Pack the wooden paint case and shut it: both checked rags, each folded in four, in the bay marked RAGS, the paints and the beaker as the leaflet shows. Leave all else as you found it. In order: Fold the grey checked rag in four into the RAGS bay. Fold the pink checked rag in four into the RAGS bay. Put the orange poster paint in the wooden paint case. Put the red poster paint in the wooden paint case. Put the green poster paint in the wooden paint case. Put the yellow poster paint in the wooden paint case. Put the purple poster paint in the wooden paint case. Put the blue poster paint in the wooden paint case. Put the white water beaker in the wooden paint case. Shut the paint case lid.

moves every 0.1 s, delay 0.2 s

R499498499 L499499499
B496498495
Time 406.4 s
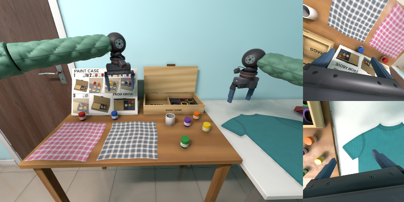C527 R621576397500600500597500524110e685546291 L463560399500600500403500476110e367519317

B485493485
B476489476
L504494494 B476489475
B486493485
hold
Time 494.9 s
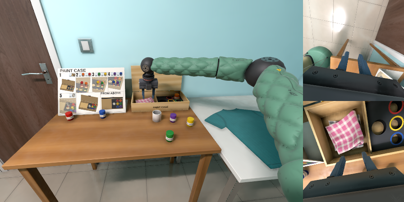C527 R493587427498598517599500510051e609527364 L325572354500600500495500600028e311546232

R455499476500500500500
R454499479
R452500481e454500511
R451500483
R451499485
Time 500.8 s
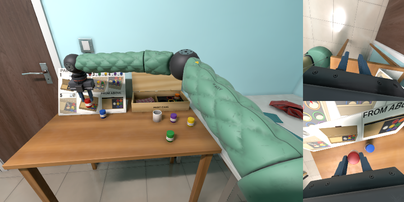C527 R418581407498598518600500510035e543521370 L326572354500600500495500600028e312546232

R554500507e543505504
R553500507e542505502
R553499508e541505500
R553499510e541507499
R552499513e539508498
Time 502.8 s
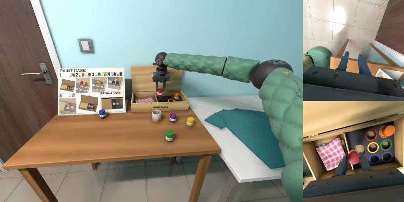C527 R523583455498599517599500510035e619530360 L325572354500600500495500600028e311546232

R535499524e498506502
R524498516
R512498508
hold
R501498499
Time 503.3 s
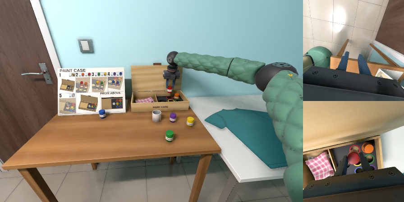C527 R538583466498599517600500510035e621532359 L325572354500600500495500600028e310546231

hold
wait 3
R501499499
hold
R500499499
hold
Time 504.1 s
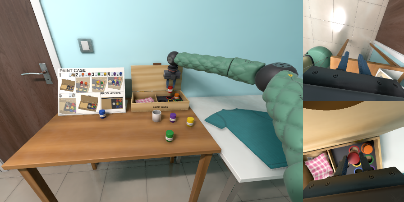C527 R539583466499599517600500510035e622532359 L325572354500600500495500600028e311546232

hold
hold
R501509499
R501519500
R502523500
R501522500500500501500
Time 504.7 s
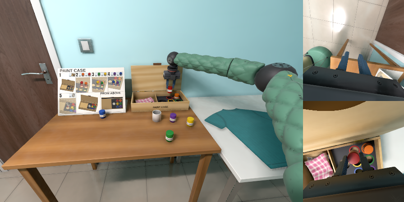C527 R538586466499599517600500510035e622534360 L325572354500600500495500600028e311546232

R501517499
R501513499e493508505
R501512499e493505504
R501510499
R501506499
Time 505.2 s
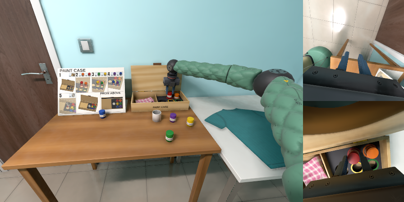C527 R538597467498598517600500510035e622538360 L325572354500600500495500600028e311546231

hold
hold
R501499499500500500510
R501499499500500500505
hold
hold
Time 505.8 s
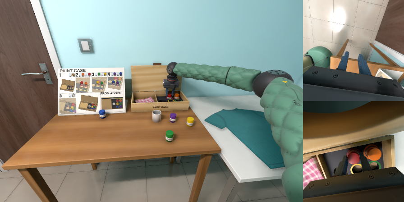C527 R538600467498598517600500510041e622539360 L325572354500600500495500600028e311546232

hold
hold
R501490499
R501477500
R500470491
R498470476
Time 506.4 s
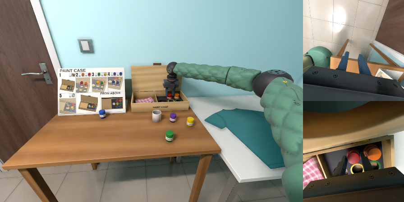C527 R538597467498598517600500510040e622537360 L325572354500600500495500600028e311546231

R497479462500501500503e513491491
R496491453e517494489
R495499447500500500505e520500488
R495502446e519503489
R494503445e516502490
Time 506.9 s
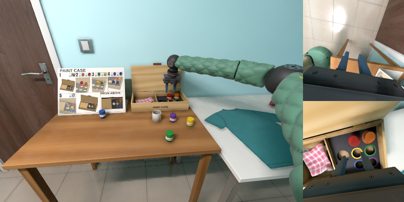C527 R536586449498598518600500509045e633533353 L325572354500600500495500600028e311546232

R494502445e515502490
R494502445499500500503e514501490
R494502445e512500491
R494502445e511502492
R495501445e509501493
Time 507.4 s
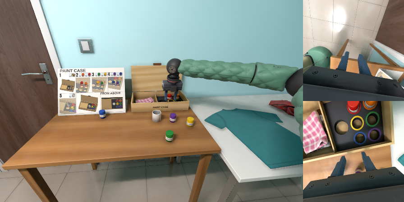C527 R532588420499598518600500509048e644532345 L325572354500600500495500600028e310546232

R495502445499500501504e507502494
R494502445e508502494
R494502446e504501496
R494502445e503500497
R494501446499500500503e501499499
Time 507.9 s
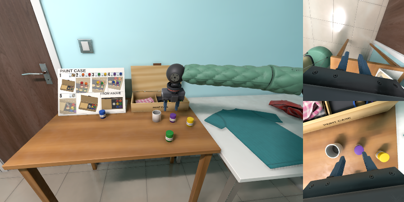C527 R529589390498598518600500509052e650532340 L325572355500600500495500600028e310546232

R494501446e500497500
R495501452
R497501462
R498501477
R500500489
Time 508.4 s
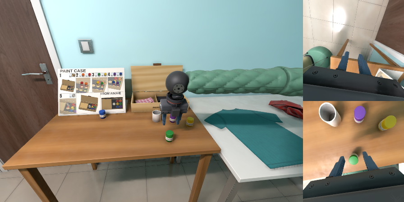C527 R526590363498598518600500509055e652531338 L325572355500600500495500600028e311546233

hold
hold
hold
hold
R500511503
R499522507
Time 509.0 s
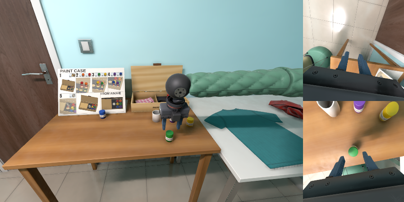C527 R525590359498598517600500509055e652531338 L325572355500600500495500600028e310546232

R500524505
R501520502e496507505
R501511499
R501502499
hold
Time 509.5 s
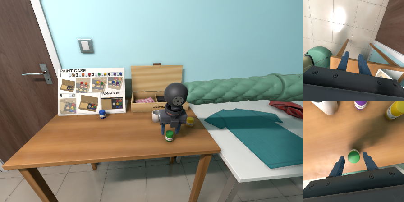C527 R525601361498599517600500509055e651535340 L325572355500600500495500600028e310546232

R501499499500499500476
R501499499
hold
hold
hold
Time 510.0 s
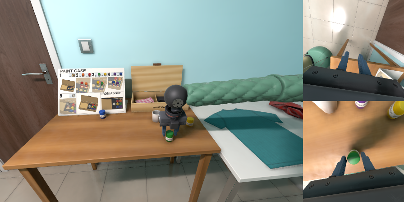C527 R525601361498599517599500510035e651535340 L325572355500600500495500600028e311546232

hold
R501485500
R501470500
R502459502
R504455508e499484496
R509467523e501490496
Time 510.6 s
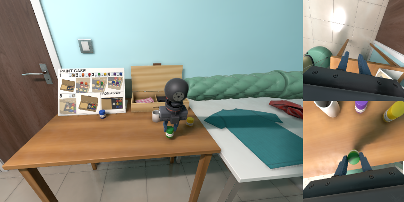C527 R525590361498598517599500510035e651532339 L325572355500600500495500600028e310546232

R513482539e502499498
R516494547e500505501
R517499548e498507503
R516500548e498506504
R516500548501501500500e495505506
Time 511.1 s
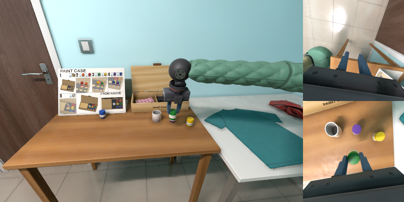C527 R531581382498599516599500510035e653530336 L325572355500600500495500600028e310546232

R516500547e494504507
R517500549e493505508
R517500549e490504510
R516501548e489503511
R516500548e486502513
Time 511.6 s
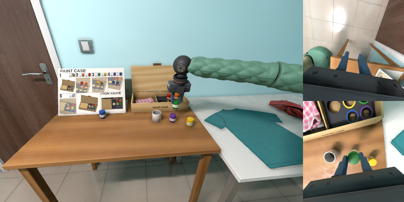C527 R540582409498599517600500509035e652532339 L325572355500600500495500600028e310546232

R516500548e484501514
R516500549
R516500549
R516500547
R515499546e478501517
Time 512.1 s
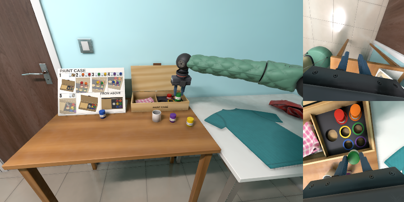C527 R548582436498599516600500509035e646533344 L325572354500600500495500600028e310546232

R512499536
R508499525
R505499513
hold
hold
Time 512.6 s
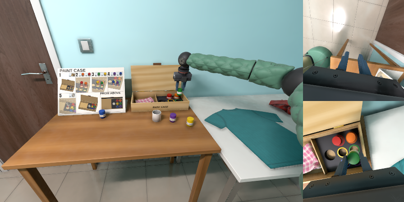C527 R554583454498599517600500509035e639533349 L325572354500600500495500600028e310546232

hold
hold
R500510499
R499520499
R500524499
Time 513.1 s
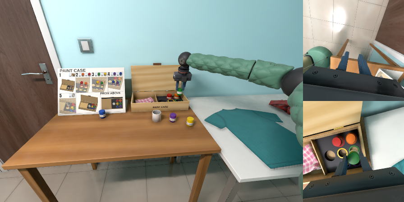C527 R554584454498598517600500509035e639534349 L325572354500600500495500600028e310546232

R501524499e495510506
R501519499e495507505
R501514498e495507505
R501513499e494506505
R501511499e494505505
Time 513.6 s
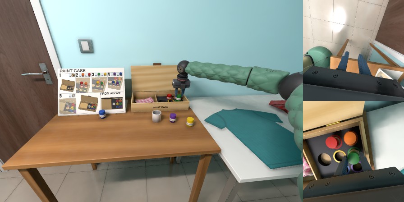C527 R553596454499598517600500509035e640539350 L325572354500600500495500600028e310546232

R501505499e494505505
Re494504505
hold
hold
R501499499500500500510
R501499499500500500505
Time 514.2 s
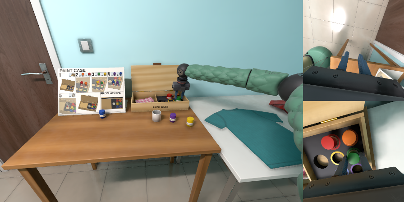C527 R553599454498598517600500509035e640539350 L325572354500600500495500600028e310546232

hold
hold
hold
hold
hold
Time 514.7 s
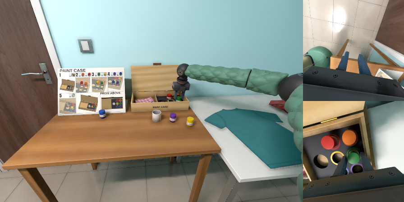C527 R553599454499599517600500509040e640539350 L325572354500600500495500600028e310546232

hold
R501497500
R501486499
R501474497500500500503
R502469487
R503472474500500500503
R504484462e516496487
R504496453500500500503e521499483
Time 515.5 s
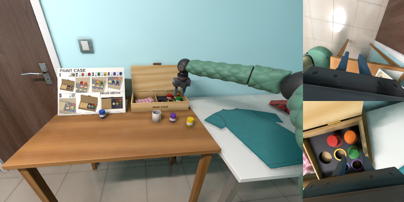C527 R554589450499599517600500509044e643536346 L325572354500600500495500600028e311546232

R504502450e522503482
R504503450e520505483
R504503449e520506482
R504503449499500500505e519506482
R504503451e519507482
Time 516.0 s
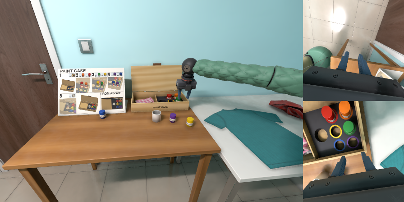C527 R555588424499598518600500509047e657537334 L325572354500600500495500600028e310546232

R504503449e519506481
R504503450e517506482
R504502452499500500504e515505483
R503501462
R502501473
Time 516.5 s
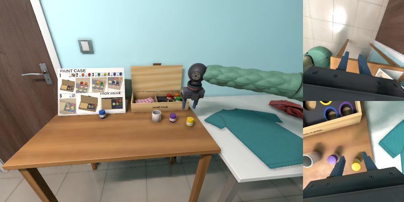C527 R557590397499598518600500509056e668540322 L325572355500600500495500600028e310546232

R501501486
R501500495
hold
hold
hold
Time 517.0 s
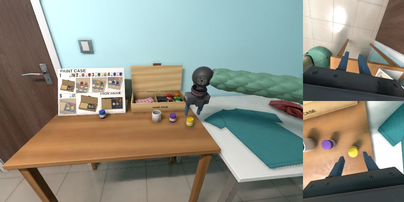C527 R558590387499599517600500509056e670541319 L325572355500600500495500600028e310546233

R500510502
R499521504
R499524503501499501500
R500520501
R501511500500500500500
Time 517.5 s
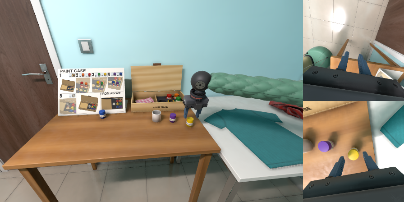C527 R557598389498598517600500510056e670544320 L325572355500600500495500600028e310546233

hold
hold
R501498499500500500475
hold
hold
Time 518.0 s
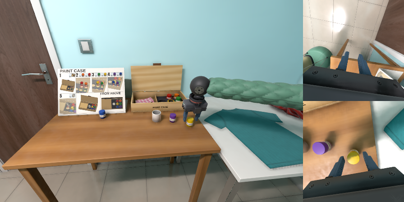C527 R557601389499599517600500510055e670545321 L325572355500600500495500600028e310546232

R500499499
hold
R501499499500500500496
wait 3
R500485499
R500470500e497489503
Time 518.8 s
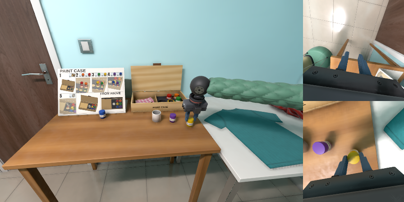C527 R557601389499599517600500510035e670545321 L325572355500600500495500600028e310546233

R499458504e495485505
R498454511e490484510
R493467526e483484519
R488485541
R486496549
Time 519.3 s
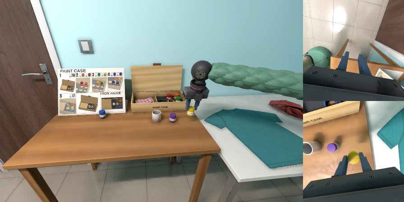C527 R555582395498599517600500510035e666537324 L325572355500600500495500600028e310546233

R486499551
R487500550e469493530
R487500550e468493529
R487500550e466497530
R487501550e464499530
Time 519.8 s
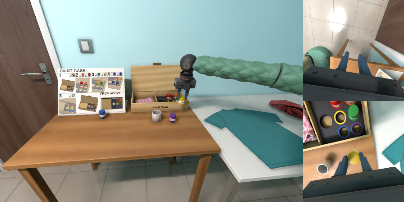C527 R548582423499599516600500510035e651533339 L325572355500600500495500600028e310546232

R487501550e462498529
R487501549e461500528
R490500539e467503523
R493500527e474502517
R497499514e484502510
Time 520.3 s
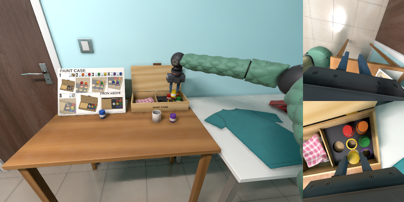C527 R541583448499599516600500510035e634532352 L325572354500600500495500600028e311546232

hold
R502499499501500501500
hold
R501499499500500500500
hold
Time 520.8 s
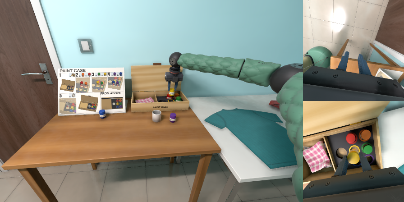C527 R540583452498598518600500510035e632532354 L325572354500600500495500600028e310546232

hold
hold
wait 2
R502509499
R502519499
R502524500
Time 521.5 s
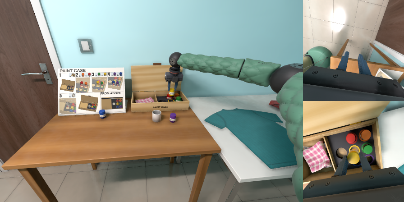C527 R540584452498598517600500510035e632533354 L325572354500600500495500600028e311546232

R502523500
R501519499
R501514498e494506505
R501512499e493503505
R501510499e494506505
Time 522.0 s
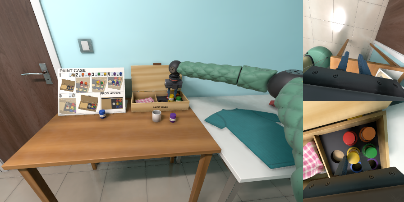C527 R540596452498598517600500510035e632537354 L325572354500600500495500600028e310546232

R501505499
hold
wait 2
R501499499500500500510
R501499499500500500505
hold
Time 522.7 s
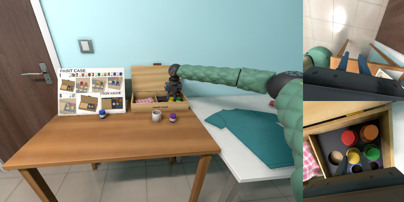C527 R540600452498598517600500510035e632539354 L325572354500600500495500600028e311546232

hold
hold
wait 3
R501492500
R501480500
R501471492500500500503
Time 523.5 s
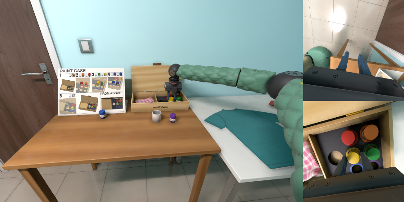C527 R540599452498598517600500510040e632538354 L325572354500600500495500600028e311546232

R500470480
R499478467500500500505e509491492
R497491456e513495490
R496500451500500500503e516501489
R497504450e516503489
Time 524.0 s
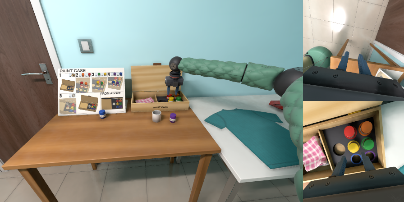C527 R539587442498598518600500510045e639533349 L325572354500600500495500600028e311546232

R497504450499500500503e514503490
R496504449e514504490
R496503449499500501504e512504491
R497503450e511502491
R497503456
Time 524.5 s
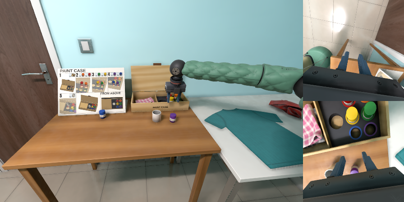C527 R536589415498598518600500510055e649534342 L325572354500600500495500600028e310546232

R498502466
R499501479
R500501491
R501500498
R501499499500500500500
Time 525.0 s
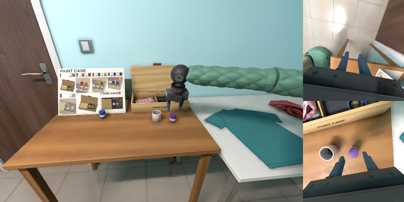C527 R535590397498598518600500510055e653535338 L325572355500600500495500600028e310546232

hold
hold
R501510503
R501521506
R501524505
R501521501
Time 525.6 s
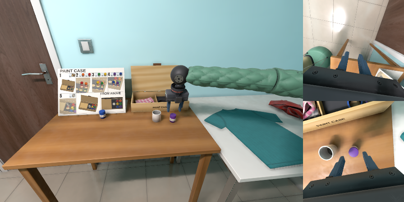C527 R535594398498598517600500510055e652537339 L325572355500600500495500600028e310546232

R501511499e494502505
R501502499
hold
R501499499500500500476
hold
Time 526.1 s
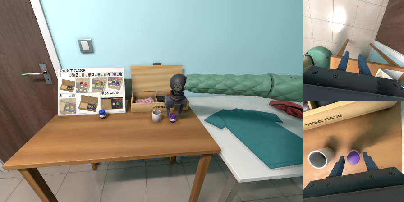C527 R535601399498598517600500510055e652538340 L325572355500600500495500600028e310546232

hold
hold
hold
hold
hold
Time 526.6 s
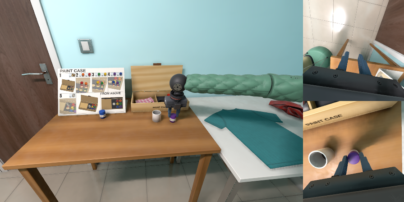C527 R535601399498598517600500510035e652538340 L325572355500600500495500600028e310546232

hold
R501487499
R501473500
R502461501
R504457505e495486501
R510465518e496488501
R516479531e495494503
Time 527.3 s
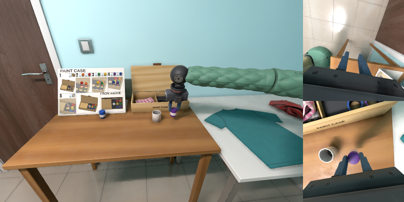C527 R535586400498598517600500510035e652534339 L325572355500600500495500600028e310546232

R520491539
R522499540
R523501542
R522501541
R521501541e489501510
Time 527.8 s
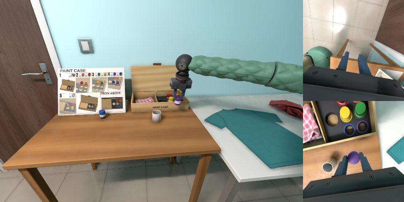C527 R546582420498599517600500510035e651533339 L325572355500600500495500600028e310546232

R521501540
R517500531
R512501521
R507499510
hold
